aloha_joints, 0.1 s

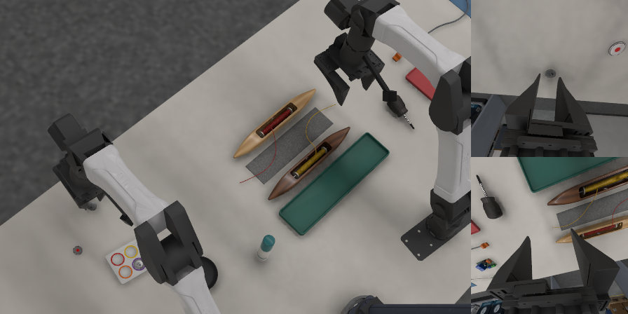R joints 0 26 74 81 88 1, 399 -292 967, -2 4 -100, 1 100 4, 75. L joints -1 50 54 64 91 0, 541 311 872, 20 1 -98, -2 100 1, 33. Camera -44 622 2388, 29 -37 -88, -61 -78 13
[-0.019, 0.878, 0.947, 1.115, 1.582, -0.001, 0.44, 0.003, 0.452, 1.286, 1.419, 1.532, 0.011, 1.00]

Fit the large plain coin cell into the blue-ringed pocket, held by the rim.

[-0.020, 0.891, 0.947, 1.102, 1.575, -0.002, 0.44, 0.003, 0.452, 1.286, 1.419, 1.532, 0.011, 1.00]
